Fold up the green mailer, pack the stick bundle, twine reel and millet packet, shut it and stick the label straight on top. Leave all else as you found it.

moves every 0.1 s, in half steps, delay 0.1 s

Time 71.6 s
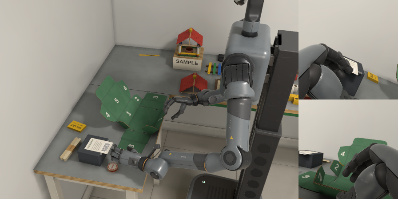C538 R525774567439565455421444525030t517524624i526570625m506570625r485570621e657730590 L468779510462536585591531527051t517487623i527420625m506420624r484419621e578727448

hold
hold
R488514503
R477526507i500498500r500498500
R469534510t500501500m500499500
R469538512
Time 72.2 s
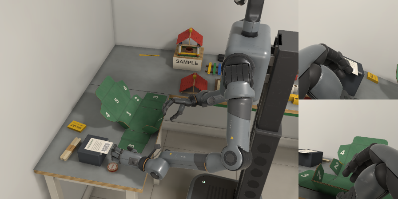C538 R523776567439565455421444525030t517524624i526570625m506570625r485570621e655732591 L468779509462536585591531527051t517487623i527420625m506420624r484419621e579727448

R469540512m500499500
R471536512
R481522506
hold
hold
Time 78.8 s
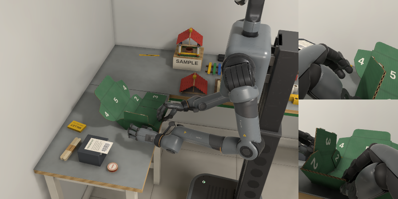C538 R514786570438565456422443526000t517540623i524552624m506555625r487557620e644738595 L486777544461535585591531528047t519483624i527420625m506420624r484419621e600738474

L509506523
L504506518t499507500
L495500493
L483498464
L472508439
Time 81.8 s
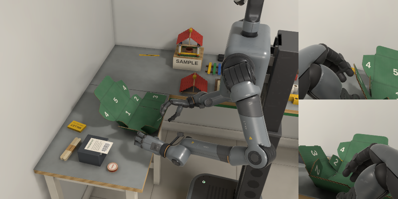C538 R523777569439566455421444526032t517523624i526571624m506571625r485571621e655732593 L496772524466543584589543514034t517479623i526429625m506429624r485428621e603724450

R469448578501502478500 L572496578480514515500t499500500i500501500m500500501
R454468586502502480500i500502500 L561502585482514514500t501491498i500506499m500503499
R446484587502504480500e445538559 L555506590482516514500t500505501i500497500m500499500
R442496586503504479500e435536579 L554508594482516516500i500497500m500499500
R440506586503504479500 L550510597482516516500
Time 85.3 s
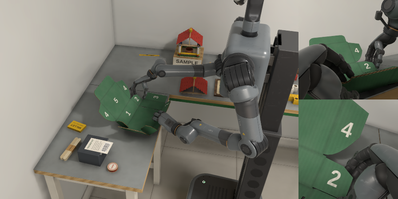C538 R483787626488593464405500532047t517515624i526578625m506579625r485579621e602739625 L516787573473561574574563475025t517473623i525432624m506432624r485431621e604738475

Lt500496500i500503500m500504500r500505500
Lt500495500i500504500m500505500r500505500
Lt500495500i500505500m500505500r500506500
Li500504500m500505500r500506500
Lt500496500i500505500m500505500r501506500
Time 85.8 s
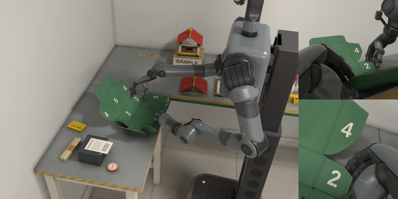C538 R483787626488593464405500532047t517515624i526578625m506579625r485579621e601739625 L516787573473561574574563475015t517469624i525437625m506438625r486438621e604738476

Lt500496500i500505500m500505500r501506500
Lt500496500i500505500m500505500r501506500
Lt500496500i500505500m500505500r500503500
Lt500496500i500505500m500505500r500500499
Lt500495500i499505500m500502500
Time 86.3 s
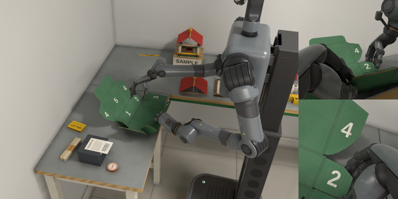C538 R483787626488593464405500532047t517515624i526578625m506579625r485579621e601739625 L516787573473561574574563475002t517463624i524444625m506445625r487445622e604738475

Lt500494498i500503499m500502499r500503499
Lt502482492i499509495m500506496r500503499
Lt504471485i499516491m500510494r500504498
Lt504470484i499517491r500505498
Lt504471485m500510495r500504498
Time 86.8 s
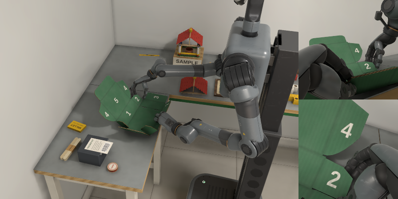C538 R483787626488593464405500532047t517515624i526578625m506579625r485579621e601739625 L516787573473561574574563475000t517460623i524447624m506446624r487445621e604738475

hold
L500500500500502498500
R504500498 L496500502497502492500
R509500495 L492500503494500485500
R519498490 L488502503494498483500
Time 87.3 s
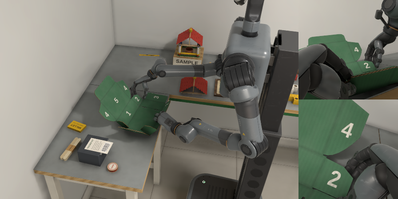C538 R483787625488593464405500532047t517515624i526578625m506579625r485579621e602739625 L516787574476563574575560474000t517460622i524446624m506446624r487446620e603738475

R527494489 L486502504494500481500
R530484484 L486504504494500481500
R532474480 L486506504492500481500
R527470471i500498500 L490508503494500487500
R518472464
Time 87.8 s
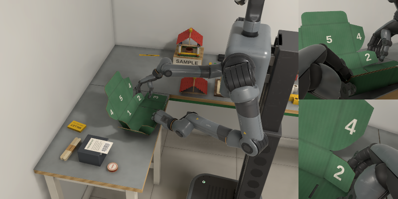C538 R491783621488593464405500533048t517515624i527580625m506579625r485579621e609741623 L514786574486570570584546471000t517459622i524446624m506446624r487446620e604738479

R503480455
R490486451i500498500
R480494450
R472502455
R464516456e468498502
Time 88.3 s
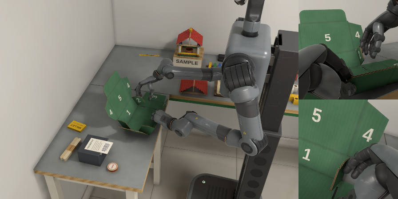C538 R490778609488593464405500533047t517515624i526577625m506579625r485579621e610742618 L513786574486570570584545471000t517459622i524446624m506446624r487446620e604739479

R463522464e467494514
R494500501i500501500
R533468538
R559454553
R567458550i500501500
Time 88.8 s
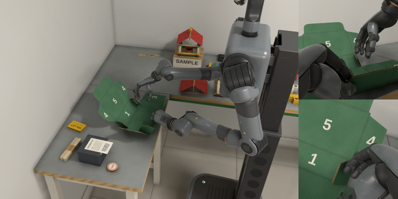C538 R492775610487593464405500533047t517515624i526578625m506579625r485579621e611741622 L513786574486570570584545471000t517459622i524446624m506446624r487446620e604739479

R575474535
R581488520
R588504507
R586518497 Lt505472486m500511495r500503499
R581532488
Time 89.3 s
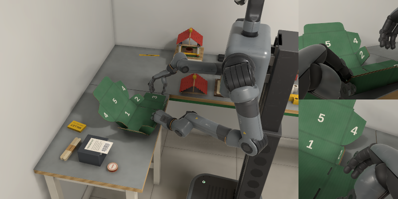C538 R513772615487593464405500533047t517515624i526578625m506579625r485579621e629739624 L513786574486570570584545471000t517459622i524446624m506446624r487446620e604739479

R570546481
R533560476
R493566473
R470538486500502500500
R466502500
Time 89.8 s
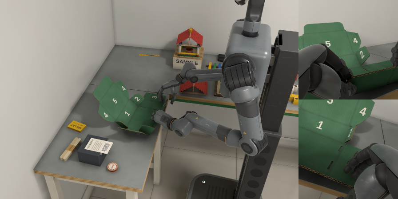C538 R522786610488593464405500533047t517515624i526578625m506579625r485579621e642737617 L513786574486570570584545471000t517459622i524446624m506446624r487445620e604739479

R465480506
R461474507
R457474497
R454474486
R458478471
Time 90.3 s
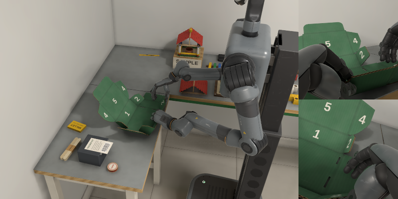C538 R512781610487593465406500533048t516514624i526578625m506579625r485579621e633740618 L513786574486570570584545471000t517459622i524446624m506446624r487446620e604739479

R465486462t501501500
R474494455
R482500452t502502500
R494508450
R501512460
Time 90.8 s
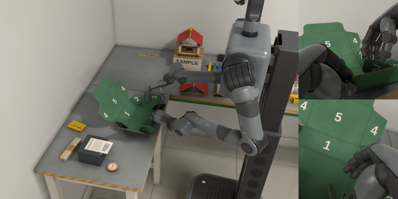C538 R505778599487593465406500533046t516516623i526578625m506579625r485579621e624742614 L513786574486570570584545471000t517460622i524446624m506446624r487446620e604739479

R500498498t502500500
R493480539t501499500
R491482541
Rt500498500
R498500502t499498500
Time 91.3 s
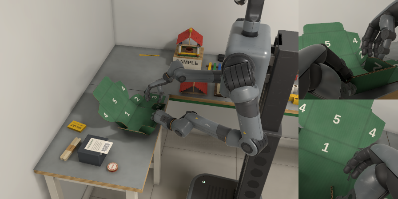C538 R504776602487593464406500533046t518516623i526578625m506579625r485579621e623742614 L513786574486570570584545471000t517460622i524446624m506446624r487446620e604739479

hold
hold
R503468526492498503500t500496500i500502500m500502500r500502500
R504440552485498508500t500490500i501508500m500508500r499508500
R501442574481498510500t500486500i501513500m500513500r499513500
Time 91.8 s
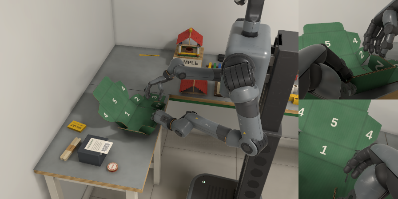C538 R505771605486591461405499533050t517513623i527579625m506580625r484580621e624742616 L513786574486570570584545471000t517460622i524446624m506446624r487445620e604739479

R499462589481498510500t500484500i502516500m500516500r499516500 Li499517492m500512493
R494480597481498510500t500484500i502517500m500517500r499516500
R492496600481498510500t500486498i501514499m500515500r499512500 L500508500
R490510600481498510500i501508498r499508500 L504498498503500496500
R488520598481500510500r499506500 L507486493509500495500
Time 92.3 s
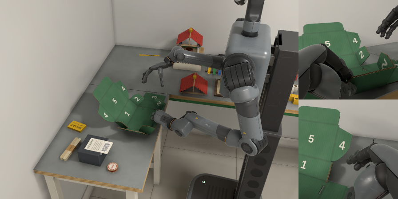C538 R504764628478581445405495531096t517489622i529605624m506605625r482603621e626737630 L513786574487570570584545471000t517460622i524446624m506446624r487445620e604739479

R486530594481500510500 L503478490515500494500
R486542584483498510500 L498478486521500493500
R483558561483498510500 L496478484525500493500
R482568536483500510500 L494478485525500491500
R488548514489500507500 L494482487521500491500
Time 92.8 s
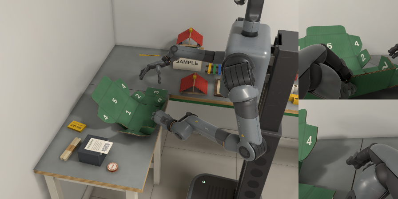C538 R499775649472568432405491530096t517487622i529602625m506607625r482608621e618733639 L514780572490558581587544479000t517460622i524446624m506446624r487446620e600737470

R496520499 L497486490517500494500
R500516480 L499492494
R497526460 L502496498504500500500
R493522446
R491510443 L500502502498500500500
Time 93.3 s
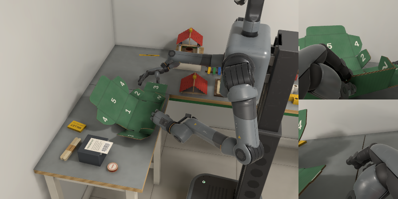C538 R497783645471565430405490530096t517487622i529602625m506607625r482608621e614735636 L513777570492549587589543483000t517459622i524446624m506446624r487446620e595736464

R490496453 L501510508488500503500
R492486469 L504520516476500505500
R496488486 L504526520470500506500
R500496496 L504528518468500506500
L498528514474500503500
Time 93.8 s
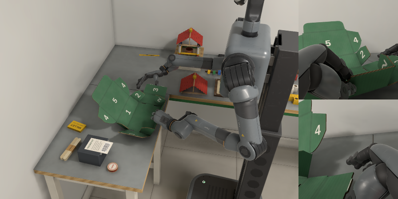C538 R495781636471565430405490530096t517487622i529602625m506607625r482608621e616737633 L514782573490563577587543475000t517459622i524446624m506446624r487446620e601737472

L493530511482500500500
L493520505490500501500
Rt501500500
L500512500498500498500
Rt502499500
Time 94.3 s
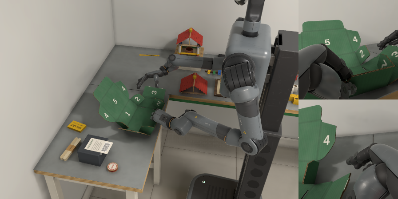C538 R496781636471565430405490530096t516488622i529602625m506607625r482608621e616737633 L513785575489571569586542471000t518459622i524446624m506446624r487446620e604739480

hold
L498510498
hold
R496502499t501500500
Rt501500499
hold
R498502500t501500500
